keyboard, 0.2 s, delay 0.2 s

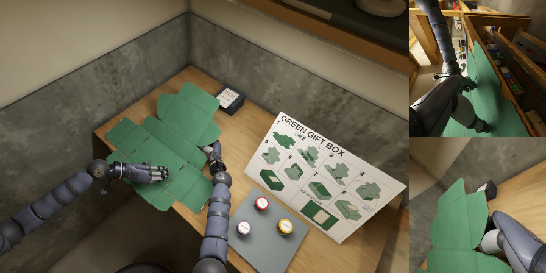R 5 805 522, -76 27 60, 63 7 77, 0, tips 13 41 124, 21 51 126, 4 50 125, -12 51 122, -28 52 110. L -174 847 403, 45 62 64, -84 6 53, 88, tips 10 5 124, 16 -98 125, 4 -98 125, -12 -99 122, -28 -99 105. Base. Camera 1714, 3 83 56, 100 -3 0

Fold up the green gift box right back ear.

R> a15 r3 s17 k2 q7 l1 L> thumb 2 0 0 index 1 -1 -1
